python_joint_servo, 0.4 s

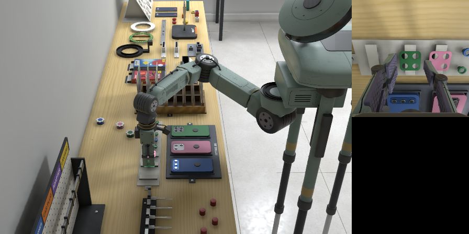R joints 51 101 -87 107 102 -90 57, 702 32 47, 0 0 -100, 0 -100 0, 49. Torso joints 617. Base. Camera 591 1365 1120, 0 -83 -55, -100 0 -1
arm.servo_j([0.884, 1.759, -1.511, 1.871, 1.772, -1.572, 0.996])
arm.gripper.move(0.049)
torso.move(0.617)
base.move(0.000, 0.000, 0.000)

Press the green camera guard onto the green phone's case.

arm.servo_j([0.884, 1.736, -1.537, 1.888, 1.732, -1.551, 1.008])
arm.gripper.move(0.047)
